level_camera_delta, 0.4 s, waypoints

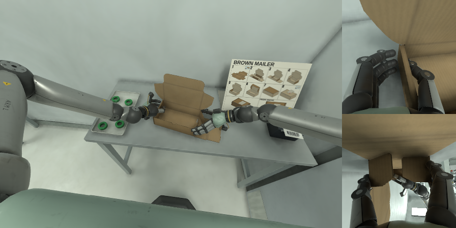R 144 571 413, -81 53 23, -28 0 -96, 126, tips 0 -73 145, 23 67 148, 0 79 143, -23 78 144. L -63 581 526, 46 54 71, 85 -2 -53, 12, tips 0 18 148, 23 -16 142, 0 -12 143, -23 -11 143. Base. Camera 618, 0 78 63, 100 0 0

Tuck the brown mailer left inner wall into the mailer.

R501503499500499499500t500495498i500500500m500501500r500500501 L496510504507499499488t500494495i500500500m500500500r500500500 B500500500
